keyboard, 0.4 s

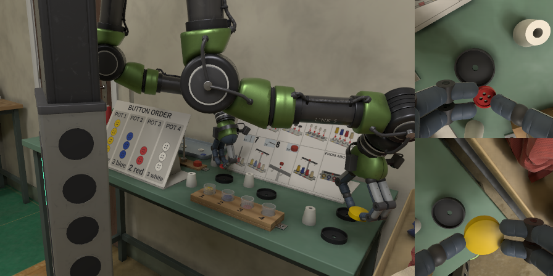R 331 336 638, 2 100 -4, 30 -4 -95, 33, tips 0 -26 129, 12 24 131, -12 24 131. L 63 373 998, -3 100 6, 38 7 -92, 12, tips 0 15 129, 12 -14 131, -12 -14 130. Base. Camera 429, 1 27 96, 100 -3 0

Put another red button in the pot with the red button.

R> x15 L> d32 f3 s106 x12
